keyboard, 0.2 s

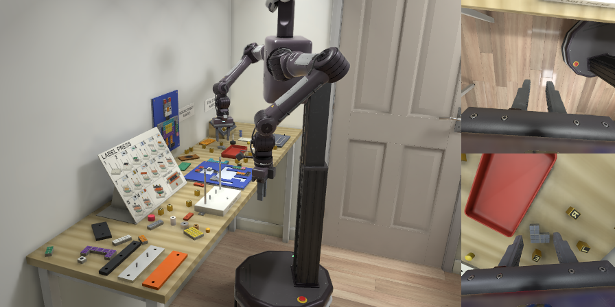R -40 701 2203, 0 100 0, -96 0 -26, 50. L 118 655 1373, 0 100 1, 37 -1 93, 25. Base. Camera 766, 0 34 94, 100 -1 0

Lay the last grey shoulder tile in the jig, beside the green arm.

R> a7 f10 w19 e3
